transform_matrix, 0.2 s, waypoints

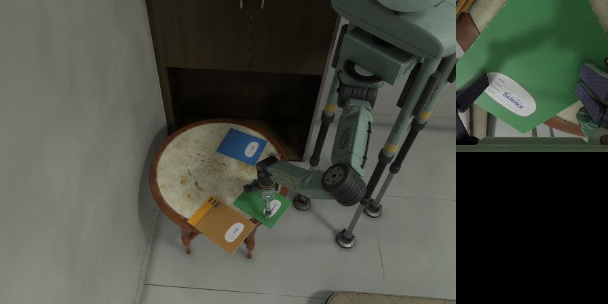R 510 -105 524, 0 -2 -100, -56 -83 1, 120. Base. Camera 1202 411 1933, -43 -45 -79, -72 69 0
matrix: 0.826 -0.564 -0.003 0.510 -0.564 -0.825 -0.016 -0.105 0.006 0.015 -1.000 0.524; gripper: 0.120
base: 0.000 0.000 0.000

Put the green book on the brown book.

matrix: 0.826 -0.564 -0.001 0.510 -0.564 -0.826 0.000 -0.101 -0.001 0.000 -1.000 0.519
